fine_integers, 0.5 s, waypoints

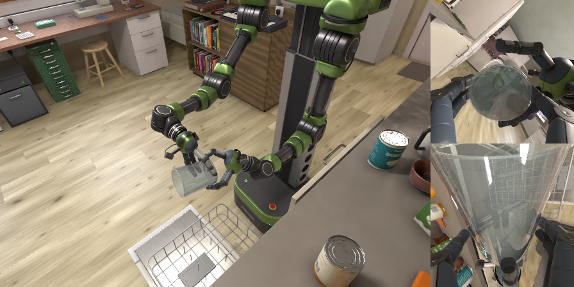R 662 216 1031, -15 61 -78, 9 -78 -62, 113, tips 0 -65 146, 12 65 147, -12 64 147. L 654 218 1025, 99 -2 17, -14 -70 71, 82, tips 0 48 145, 12 -51 147, -12 -52 146. Camera 933 727 1687, -39 -62 -68, -82 57 -5
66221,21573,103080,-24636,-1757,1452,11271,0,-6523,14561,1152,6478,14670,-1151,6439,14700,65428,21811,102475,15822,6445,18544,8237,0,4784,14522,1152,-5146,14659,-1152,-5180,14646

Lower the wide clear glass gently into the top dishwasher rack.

65193,17081,108557,-24633,-1757,1453,12610,0,-7323,14546,1152,7203,14647,-1151,7219,14684,65444,21772,102392,15845,6411,18567,6736,0,2519,14269,1152,-3103,14569,-1151,-3205,14574
